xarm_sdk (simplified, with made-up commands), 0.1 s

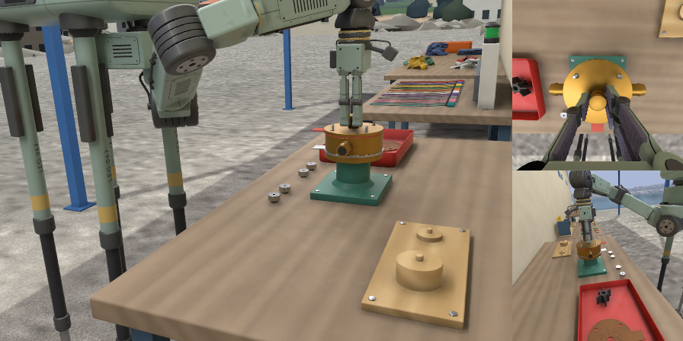R 662 13 164, 0 0 -100, 0 -100 0, 26. Base. Camera 900 -967 350, -41 86 -29, 91 42 -5
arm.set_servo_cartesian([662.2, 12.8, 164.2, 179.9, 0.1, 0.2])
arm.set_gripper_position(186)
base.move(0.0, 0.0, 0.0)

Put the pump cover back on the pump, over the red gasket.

arm.set_servo_cartesian([662.1, 12.6, 166.3, 179.8, 0.0, 0.1])
arm.set_gripper_position(99)
base.move(0.2, 0.0, 0.0)
